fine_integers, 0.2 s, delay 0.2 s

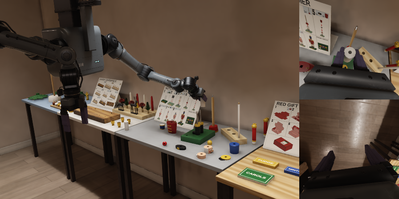R 349 -417 1160, 0 0 -100, 0 100 0, 94. L 538 565 1044, 14 75 -65, 98 -18 0, 31. Base. Camera 1230 -1268 1532, -50 83 -23, 86 50 -7
34879,-41664,116021,2,31415,2,9400,53812,56481,104370,-18778,-15662,-8686,3069,0,0,0

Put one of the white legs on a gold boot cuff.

34879,-41662,116023,1,31415,3,9400,53537,55209,104269,-18775,-15659,-8686,0,2,-5,-2
